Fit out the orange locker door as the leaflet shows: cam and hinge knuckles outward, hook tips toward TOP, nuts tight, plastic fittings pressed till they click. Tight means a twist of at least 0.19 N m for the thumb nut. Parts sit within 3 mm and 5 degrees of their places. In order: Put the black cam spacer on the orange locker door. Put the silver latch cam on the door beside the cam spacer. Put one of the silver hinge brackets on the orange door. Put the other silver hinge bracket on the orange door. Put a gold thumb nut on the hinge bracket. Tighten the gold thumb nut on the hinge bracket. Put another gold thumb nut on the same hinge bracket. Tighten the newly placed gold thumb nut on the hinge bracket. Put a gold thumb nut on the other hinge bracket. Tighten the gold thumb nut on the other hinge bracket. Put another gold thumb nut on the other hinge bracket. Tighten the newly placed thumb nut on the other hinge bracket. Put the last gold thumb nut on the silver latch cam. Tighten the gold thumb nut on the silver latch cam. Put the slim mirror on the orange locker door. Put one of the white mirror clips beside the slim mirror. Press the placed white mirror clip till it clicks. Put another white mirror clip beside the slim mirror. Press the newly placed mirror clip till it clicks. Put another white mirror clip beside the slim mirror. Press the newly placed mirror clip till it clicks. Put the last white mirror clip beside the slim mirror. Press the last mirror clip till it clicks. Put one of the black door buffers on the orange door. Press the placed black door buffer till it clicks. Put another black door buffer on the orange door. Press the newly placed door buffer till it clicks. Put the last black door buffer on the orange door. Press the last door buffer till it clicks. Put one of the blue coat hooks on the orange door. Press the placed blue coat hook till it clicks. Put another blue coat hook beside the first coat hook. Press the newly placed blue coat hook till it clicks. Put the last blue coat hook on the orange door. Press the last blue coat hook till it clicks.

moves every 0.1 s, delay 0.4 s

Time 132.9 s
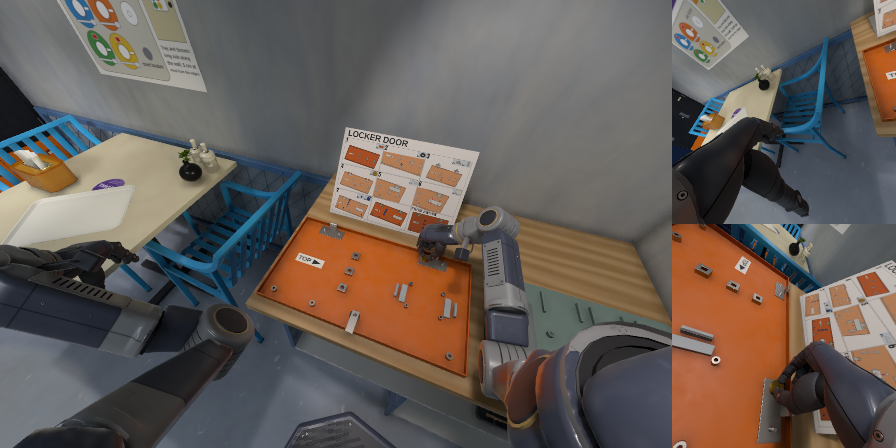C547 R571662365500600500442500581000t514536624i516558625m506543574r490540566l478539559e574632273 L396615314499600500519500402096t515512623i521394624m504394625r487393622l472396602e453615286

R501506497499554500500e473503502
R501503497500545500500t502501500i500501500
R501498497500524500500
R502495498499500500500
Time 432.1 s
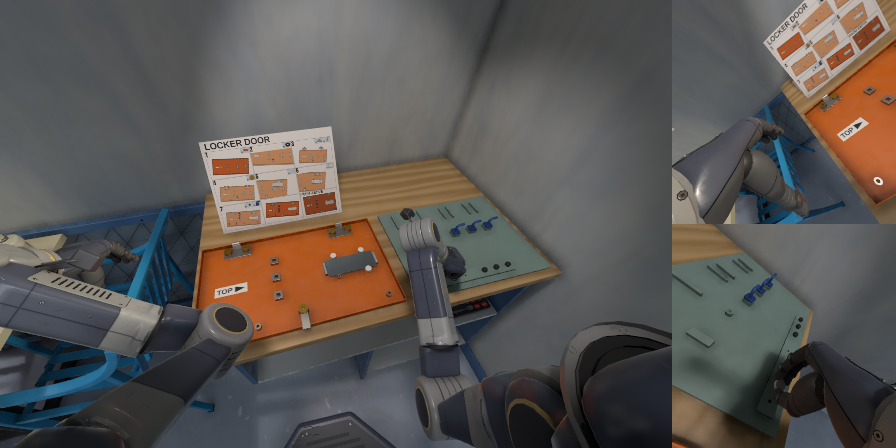C547 R570655345500600500597500524011t515534624i524560625m506560625r490542557l478541551e550638266 L396615313499600500519500402096t515512623i521394624m504394625r487393622l472396602e453614286

R443499503500499501500e464490509
R440501503e458489506
R443504502e464488506
R448507502500499500500
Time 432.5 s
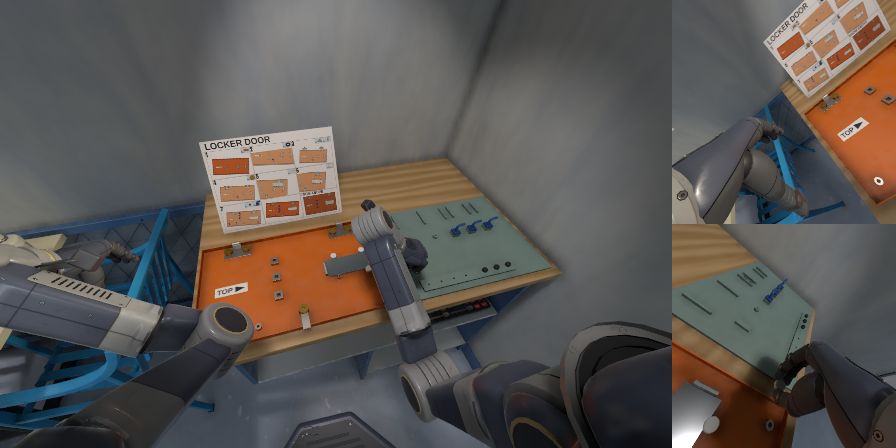C547 R545650346501600500597499524011t515534624i524560625m506560625r490542556l478542551e545635274 L396615313499600500519500402096t515512623i521394624m504394625r487393622l472396602e453615285

R456509502
R465510502
R478513501500500501500
R489515500
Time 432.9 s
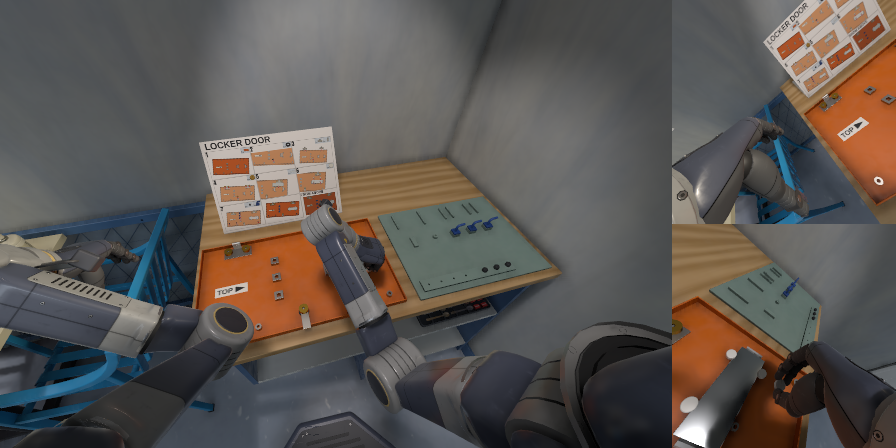C547 R517652348501600500597499525011t515534624i524560625m506560625r490542556l478542551e527629278 L396615313499600500519500402096t515512623i521394624m504394625r487393622l472396602e453615285

R497512499
R500508499
hold
hold
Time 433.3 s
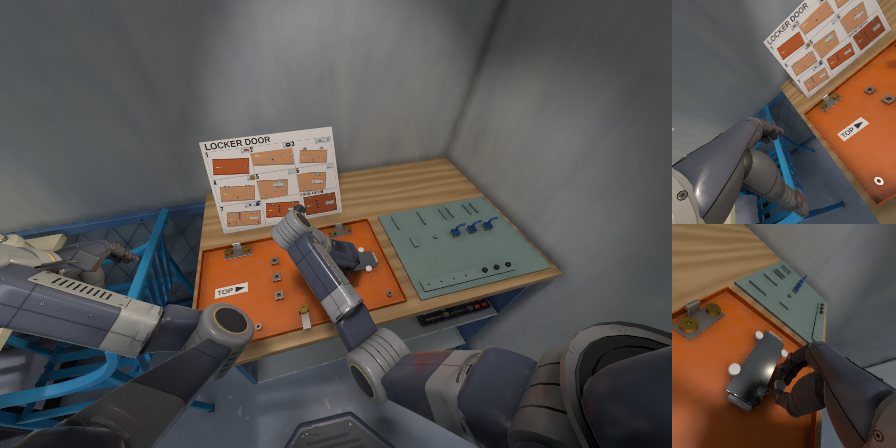C547 R505658349500600500597500525011t515534624i524560625m506560625r490542556l478542551e522627279 L396615313499600500519500402096t515512623i521394624m504394625r487393622l472396602e453615285

hold
hold
hold
R502499499
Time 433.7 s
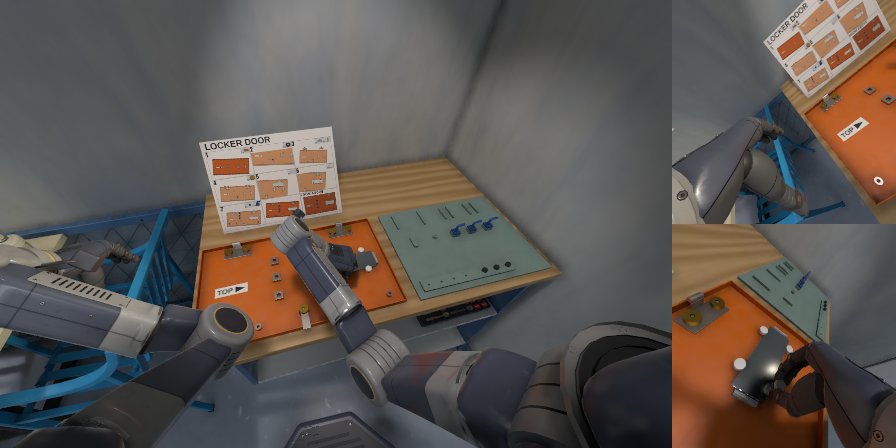C547 R505660349500600500597500526011t515534624i524560625m506560625r490542556l478542551e522627279 L396615313499600500519500402096t515512623i521394624m504394625r487393622l472396602e453615285

hold
Rt500509497i499494498r500501500
hold
hold
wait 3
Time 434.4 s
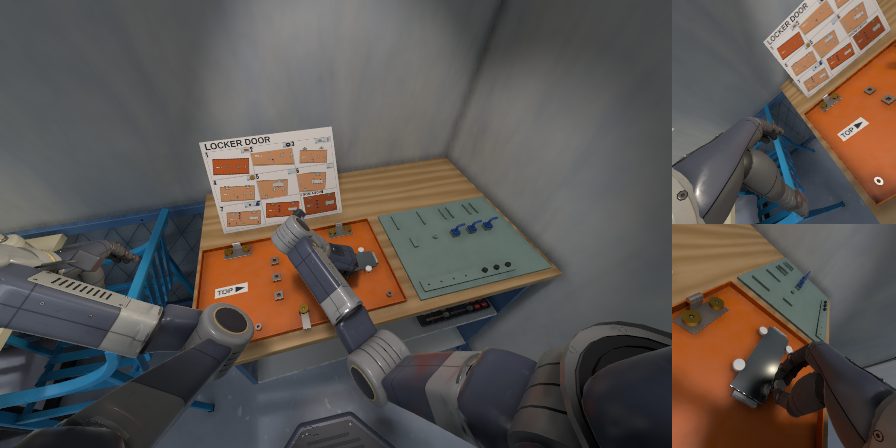C547 R505660349500600500597500526011t515534624i524559625m506560625r490542556l478542551e522627279 L396615313499600500519500402096t515512623i521394624m504394625r487393622l472396602e453615285

R501501500
R501503500
R501504500
R501504499
R501504499
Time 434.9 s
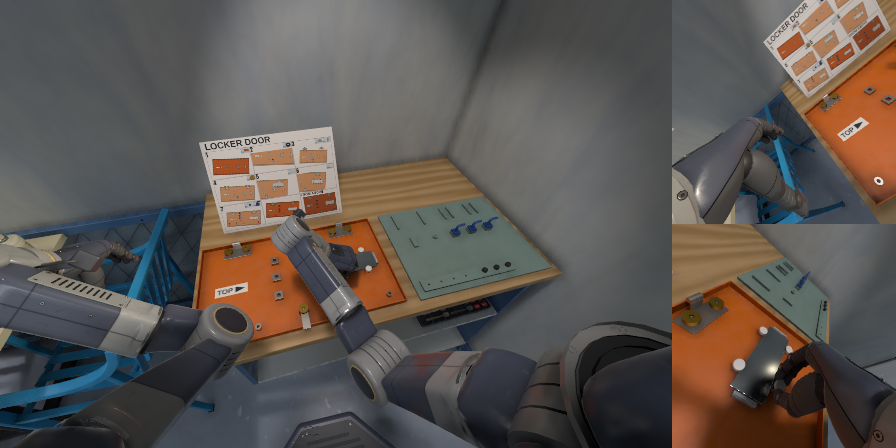C547 R505660349500600500597500526011t515534624i524559625m506560625r490543556l478542551e522627279 L396615313499600500519500402096t515512623i521394624m504394625r487393622l472396602e453615285

R501503499
hold
hold
R501500499
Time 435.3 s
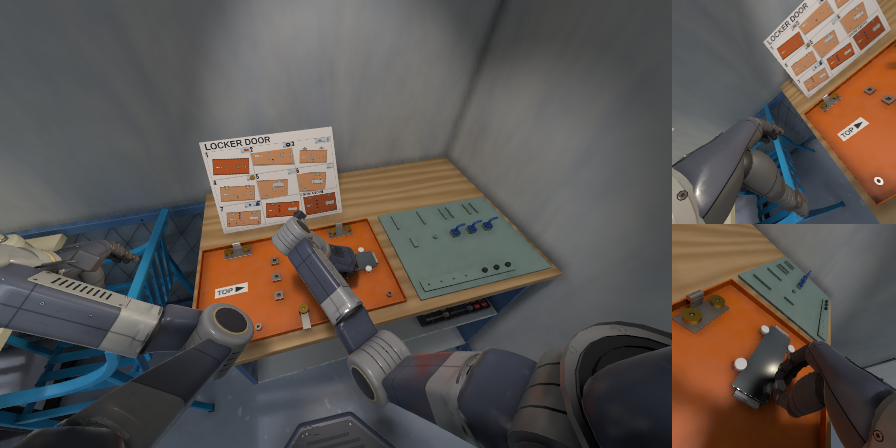C547 R505662349500600500597500525011t514534624i524559625m506560625r490543556l478542551e522627279 L396615313499600500519500402096t515512623i521394624m504394625r487393622l472396602e453615285

R501497499
R501497500
R502498500
R502500499
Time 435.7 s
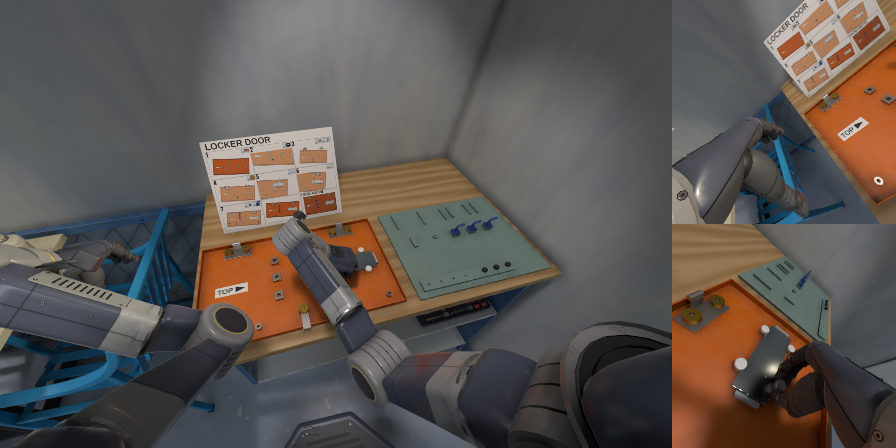C547 R505662349500600500597500525011t514534624i524559625m506559624r490543556l478542551e522627279 L396615313499600500519500402096t515512623i521394624m504394625r487393622l472396602e453615286

R502502499
R501503499
R501503499
R501503499
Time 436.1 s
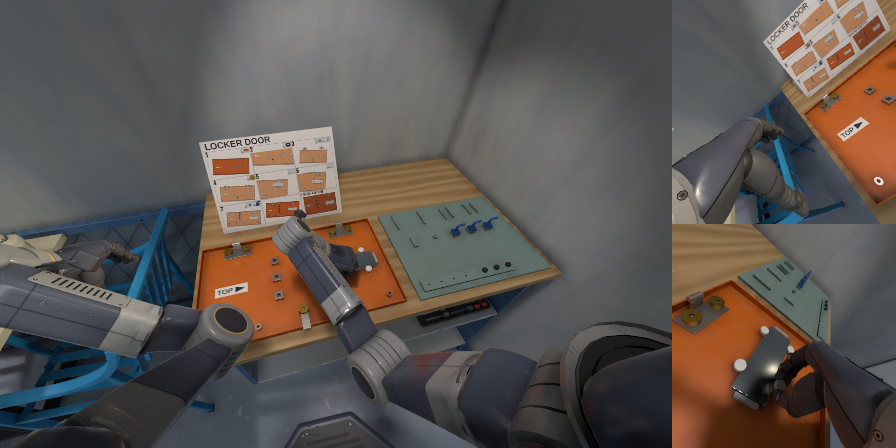C547 R506662349500600500597500526011t514534624i524559625m506559625r490543556l478542551e522627279 L396615313499600500519500402096t515512623i521394624m504394625r487393622l472396602e453615285

hold
hold
R501499499
R500497499
R499497499t502510498
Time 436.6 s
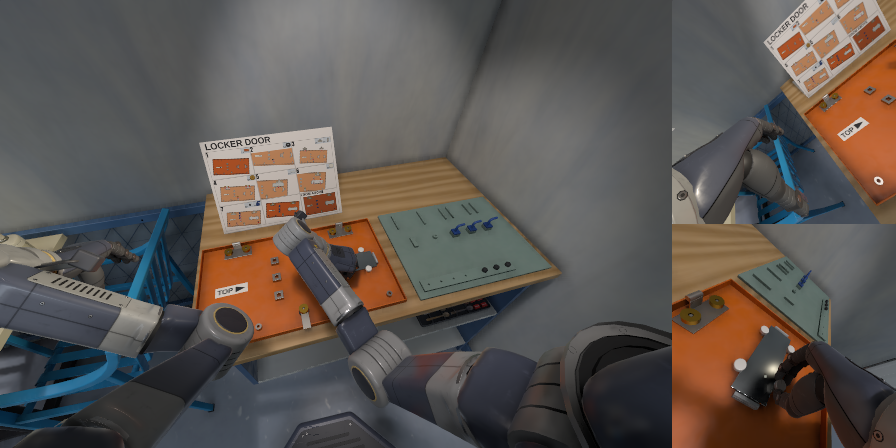C547 R506662349500600500597500525011t514534623i524559625m506559624r490543556l478542551e522627279 L396615313499600500519500402096t515512623i521394624m504394625r487393622l472396602e453615286

R498498498
R498500498
R499502499
R501503499
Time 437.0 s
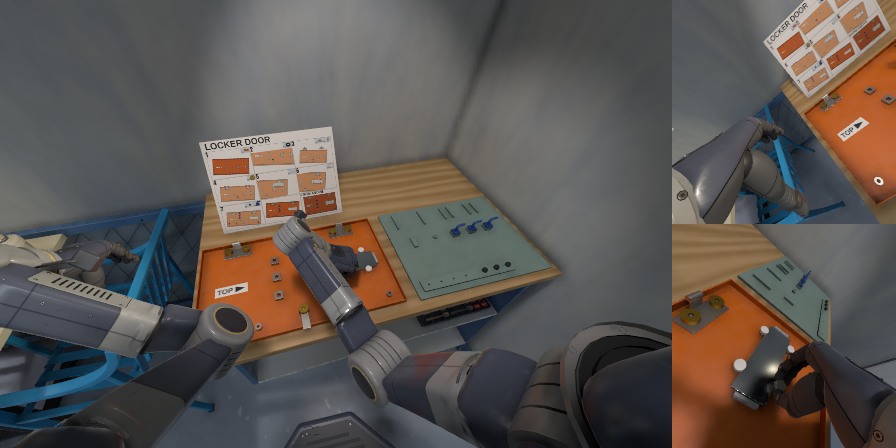C547 R505662349500600500597500526011t514534624i524559625m506559625r490543556l478542551e522627279 L396615313499600500519500402096t515512623i521394624m504394625r487393622l472396602e453615285

R501503499
hold
hold
hold
